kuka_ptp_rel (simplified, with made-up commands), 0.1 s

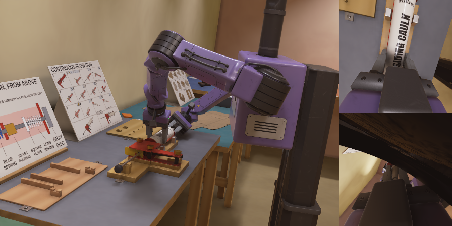R joints 97 100 39 95 21 -83 34, 347 -379 41, 32 93 -19, -79 15 -60, 21. L joints 107 -12 58 85 -45 -41 -13, 379 -209 51, -7 -40 -91, -98 18 0, 49. Torso joints 769. Base. Camera 228 1367 492, 7 -98 -21, -99 -10 12

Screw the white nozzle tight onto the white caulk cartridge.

R: PTP_REL {A1 -1.07, A2 -1.93, A3 0.96, A4 -1.60, A5 0.47, A6 -2.63, A7 12.15}
R: GRIP(17.0)
L: GRIP(44.3)
